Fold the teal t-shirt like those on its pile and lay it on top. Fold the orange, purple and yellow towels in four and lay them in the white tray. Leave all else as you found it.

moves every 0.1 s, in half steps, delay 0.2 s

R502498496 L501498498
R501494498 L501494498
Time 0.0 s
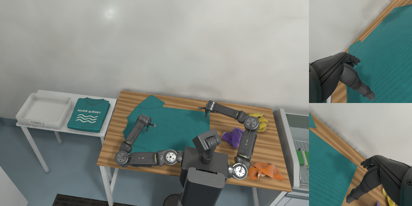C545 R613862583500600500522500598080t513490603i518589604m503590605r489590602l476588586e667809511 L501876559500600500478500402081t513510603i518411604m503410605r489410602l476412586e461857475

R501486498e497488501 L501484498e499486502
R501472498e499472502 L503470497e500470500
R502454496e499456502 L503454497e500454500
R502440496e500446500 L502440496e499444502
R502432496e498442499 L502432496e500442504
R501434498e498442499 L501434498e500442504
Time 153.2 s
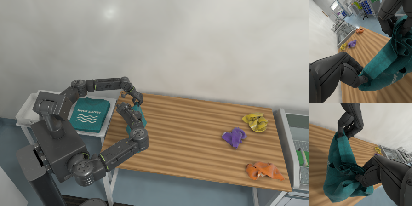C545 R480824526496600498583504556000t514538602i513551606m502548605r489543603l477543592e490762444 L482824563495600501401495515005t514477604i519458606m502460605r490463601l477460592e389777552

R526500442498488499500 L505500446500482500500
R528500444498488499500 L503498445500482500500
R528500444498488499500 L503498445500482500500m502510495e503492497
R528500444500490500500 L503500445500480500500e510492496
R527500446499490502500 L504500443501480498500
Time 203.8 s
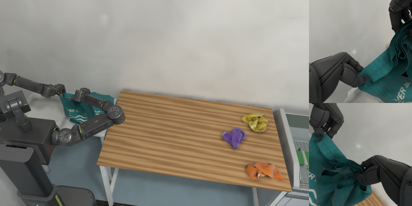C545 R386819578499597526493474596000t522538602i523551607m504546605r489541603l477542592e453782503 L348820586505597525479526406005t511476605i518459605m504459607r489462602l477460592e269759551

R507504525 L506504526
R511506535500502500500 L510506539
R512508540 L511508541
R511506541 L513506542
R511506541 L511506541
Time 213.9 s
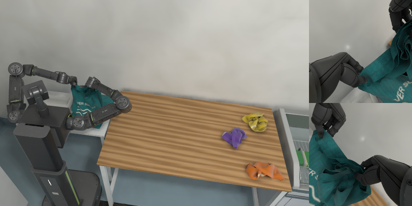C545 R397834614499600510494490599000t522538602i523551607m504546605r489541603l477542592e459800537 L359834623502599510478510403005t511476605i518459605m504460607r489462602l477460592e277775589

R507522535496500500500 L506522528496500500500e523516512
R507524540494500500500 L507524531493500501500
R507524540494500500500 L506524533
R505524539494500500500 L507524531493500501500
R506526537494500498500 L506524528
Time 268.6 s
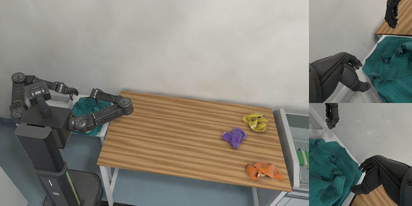C545 R399867613500600501493499600048t513509605i518569605m503569605r490570602l477572591e462810543 L351866622500600501460501408049t512491604i518430605m503430605r489430602l477428592e265808601

L497502497
hold
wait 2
R495502496 L499502493
hold
R495502496500498500500
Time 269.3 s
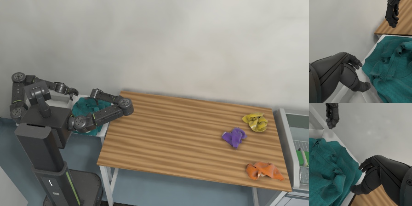C545 R399867612500600500493500600048t513509605i518570605m503570605r490570602l477572591e462810542 L351866622500600501460501408049t512491604i518430605m503430605r489430602l477428592e266808601

L500502496
hold
R500500496
hold
R497502497t500499500i500501500m500501500r500501500l500501500 L498504495500508500500t500502500i500499500m500499500r500498500l500499500
R494508498 L497508492500522500500
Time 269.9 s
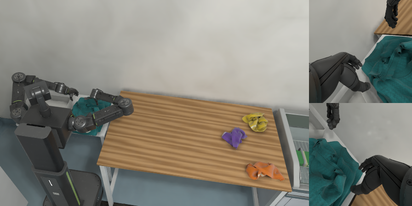C545 R399867612500600500492500600048t513509605i518570605m503570605r490570602l477572591e462810542 L351866622500600501460501408049t512491604i518430605m503430605r489430602l477428592e266808601

R493514497 L493514491500536500500r500499500
R493516497t500499500 L491516490500542500500
R492516499 L491518490500546500500
R492516499 L491518490500546500500
R493516497 L492520488498546499500e477514493
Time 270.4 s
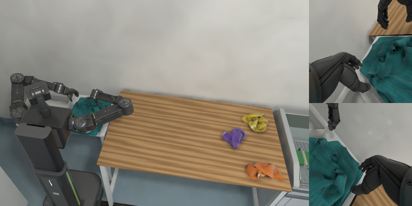C545 R398869612500600500492500600050t513508605i518571605m503571605r490571602l477573591e462811543 L350868621500600501446500416051t512493604i518429605m503429605r489428602l477427592e262810600

R493516497 L492518488498546499500e479514493
R493516497500498500500 L494518489501546498500e487508495
R493516497 L494518489500548500500e486510496
R493516497 L492520488500548500500e496510498
R493516497 L492518488500546500500
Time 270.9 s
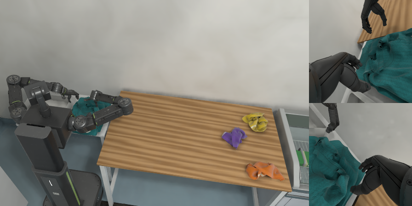C545 R397872613500600500492500600050t513508605i518571605m503571605r490571602l477573591e461812544 L349871619500600500422500438051t512493604i518429605m503429605r489428602l477427592e256812598

R493518497 L492520488500546500500
R493518497 L494518489500546500500
R492518499 L495518487500546500500
R492516499500498500500 L495518487500548500500
R494520498 L494522489500540500500
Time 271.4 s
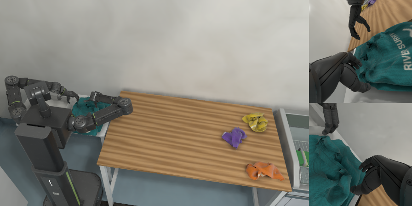C545 R396875613500600500491500600050t513508605i518571605m503571605r490571602l477573591e461813546 L348875618500600500406500467051t512493604i518429605m503429605r489428602l477427592e253813596

R497526497 L495526491
R497530497 L497530492500512500500
R498534495e487510525 L498532495
R500536496 L500534494
R499536497 L500534496
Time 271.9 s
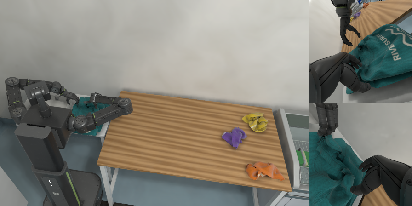C545 R395879613500600500490500600050t513508605i518571605m503571605r490571602l477573591e460815548 L347879617500600500401500490051t512493604i518429605m503429605r489428602l477427592e252816596

R499536497 L500536494
R497536497 L498536495
R498536495 L498534495e518520510
R500536496 L498534495
R500530496 L500528494
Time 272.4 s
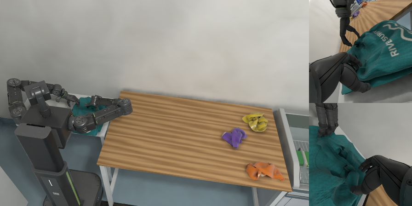C545 R395886613500600500490500600050t513508605i518571605m503571605r490571602l477573591e459818549 L347886617500600500400500491051t512493604i518429605m503429605r489428602l477427592e253820597

hold
hold
hold
hold
hold
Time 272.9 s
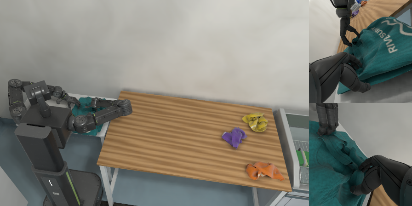C545 R395891613500600500490500600050t513508605i518571605m503571605r490571602l477573591e459820550 L347890617500600500400500490051t512493604i518429605m503429605r489429602l477427592e254821598

Rt500504500i500495500m500496500r500495500l500494500 Lt500495500i500505500m500505500r500505500l500505500
Rt500505500m500495500 Li500506500
Ri500495500r500495500l500494500 Lt500495500m500505500r500505500l500505500
Rt500504500i500495500m500495500r500495500l500494500 Lt500495500i500505500m500505500r500505500l500505500
Rt500504500i500495500m500495500r500495500l500494500 Lt500496500i500505500m500505500r500505500l500505500
Rt500504500i500495500m500495500l500494500 Lt500496500m500505500r500505500l500505500
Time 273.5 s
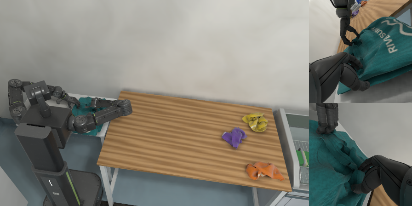C545 R395891613500600500490500600041t513512605i518566605m503566605r490566602l477567591e459820550 L347890617500600500400500490041t512488604i518435605m503434605r489433602l477432592e254821598

Rt500504500i500495500m500495500r500495500l500494500 Lt500496500i500504500m500505500r500505500l500505500
Rt500504500i500495500m500495500r500496500l500495500 Lt500496500i500504500m500505500r500505500l500505500
Rt500505500i500495500m500495500r500496500l500495500 Lt500496500i500504500m500505500r500505500l500505500
Rt500505500i500495500m500495500r500496500l500495500 Lt500496500i500504500m500506500r500505500l500505500
Rt500505500i500495500m500495500r500496500l500495500 Lt500496500i500504501m500506500r500505500l500505500
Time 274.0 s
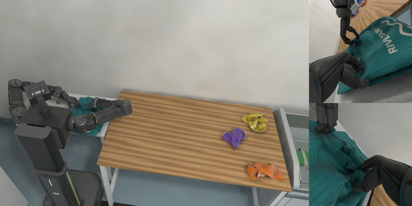C545 R395891613500600500490500600028t513517605i518558605m504559605r490559602l477558591e459820550 L347890617500600500400500490029t513482604i518441605m503441606r489441602l476440592e254821598

Rt500505500i500495500m500495500r500496500l500495500 Lt500495500m500506500r500505500l501505500
Rt500505500i500495500m500495500r500496500l500495500 Lt500495500i500504500m500506500r500505500l501505500
Rt500505500i500495500m500495500r500496500l501495500 Lt500495500i500507500m500506500r500505500l500505500
Rt500506500i500494500m500495500r500496500l501495500 Lt500495500i500507500m500506500r500505500l500505500
Rt500506500i500494500m500495500r500496500l500495500 Lt500495500i500506500m500506499r500505500l500505500
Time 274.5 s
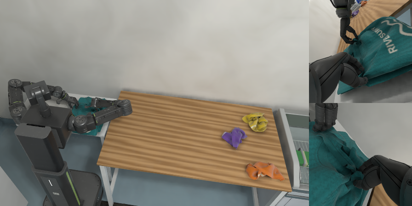C545 R395891613500600500490500600015t513524605i518551606m504551605r490553602l476550591e459820550 L347890617500600500400500490016t513476605i518447606m503449606r489448602l477448592e254821598

Rt500506500i500494500m500495500r500496500l500496500 Lt500495500i500507499m500507499r500505500l500505500
Rt500506500i500493500m500495500r500496500l500495500 Lt500494500i500507499m500506499r500505500l500505500
Rt500507500i500493499m500494500r500496500l500495500 Lt500494500i500506499m500505500r500505500l500505500
Rt500508500i500493498m500494500r500496500 Lt500494500i500505499m500505500r500505500l500505500
Rt500508499m500493499r500496500 Lt500493500i500505499m500505500r500505500l500504500
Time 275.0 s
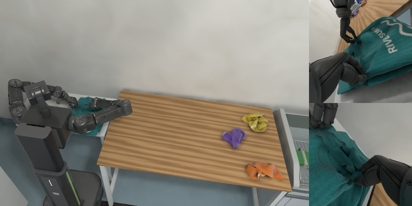C545 R395891613500600500490500600003t513530606i518545606m503545606r490547602l477543592e459820550 L347890617500600500400500490001t513470605i518457605m503457605r489456602l476455592e254821598

Rt501516495i499491497m500495497r500492500 Lt500491499
Rt503531488i497484493m501490495 Lt500490498
Rt505542479i496479489m502486492 Lt501483495i499507498m500504498
Ri496479489 Lt503471488i498513494m501507496
Lt505462479i497519490m501509494
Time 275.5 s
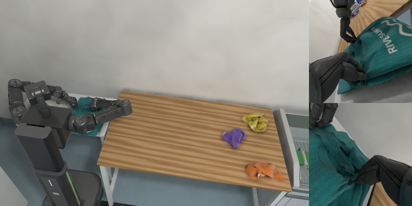C545 R395891613500600500490500600000t511531606i519542606m503544607r489539602l476540592e459820550 L347890617500600500400500490000t513468606i518458605m503462606r489461602l476460592e254821598

Rm503485492
hold
hold
Lt504464480
hold
hold
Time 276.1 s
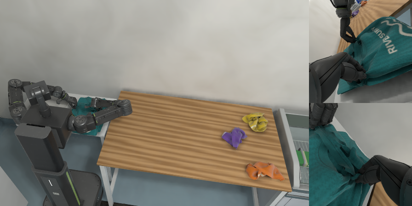C545 R395891613500600500490500600000t510532606i518542606m502545608r490538602l476540592e459820550 L347890617500600500400500490000t513466606i518456606m504467603r489461602l476460592e254821598

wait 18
L500502496
hold
hold
R501496498500502500500 L499498497
R504490502500504500500 L500492500
R506486502500506500500 L499486502
R505484504500508500500 L499484502
R505484504500508500500 L499484502
R505482504500508500500 L499486502
R506484502501508498500 L499486502
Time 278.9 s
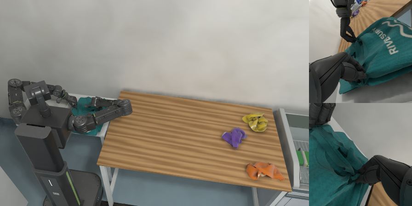C545 R396889614500600500493500600000t510532606i518542606m502545608r490538602l476540592e459820550 L347888618500600500400500490000t513466606i518456606m504467603r489461602l476460592e254820597

R506484502501506498500 L499486502
R506484502500506500500 L498484504
R506482502500506500500 L500484504
R507482503500508500500 L500484504
R506484502 L499486502
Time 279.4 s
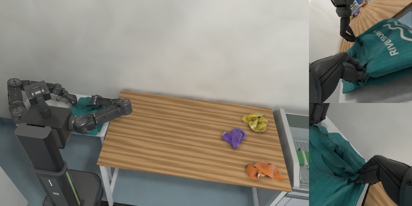C545 R397885615500600501498499600000t510532606i518542606m502545608r490538602l476540592e459818549 L347885619500600500400500490000t513466606i518456606m504467603r489461602l476460592e254819597

R504490502498506499500 L500490500
hold
hold
hold
hold
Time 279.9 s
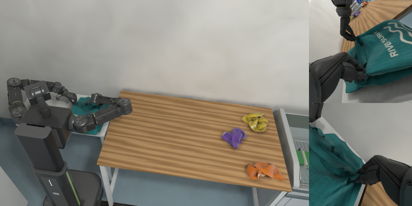C545 R398882616500600500503500600000t510532606i518542606m502545608r490538602l476540592e459817549 L347882620500600500400500490000t513466606i518456606m504467603r489461602l476460592e254818597

R499500497
R501500503500502500500 L500500500500498500500
R503500508500504500500 L500500506500496500500
R505500513500506500500e486496524 L500500511
R506500516501508498500e484492528 L501500513500494500500
R508500516501508498500 L500500515
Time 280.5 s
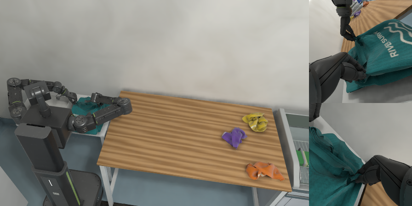C545 R399882617500600500504500600000t510532606i518542606m502545608r490538602l476540592e459817550 L347882621500600500401500489000t513466606i518456606m504467603r489461602l476460592e254818597

R508498516501508498500 L500500515500494500500
R508500516500508500500 L501500513
R506500516502508501500 L503500514502494501500
R506500516502508501500 L503498514502494501500
R507500514500508500500 L500498515502494501500
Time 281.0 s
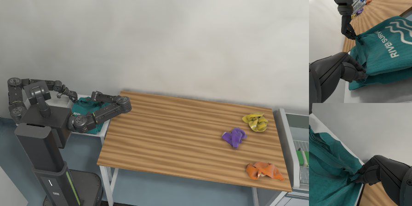C545 R400882621500600500510500600000t510532606i518542606m502545608r490538602l476540592e458815552 L347882625500600500401500486000t513466606i518456606m504467603r489461602l476460592e255818598

R507500514500508500500 L500498515
R506500516500510500500 L500500515500494500500
R506502516500508500500 L500502515500494500500
R506504516500508500500 L500506515500494500500
R508506516500508500500 L501506513502494501500
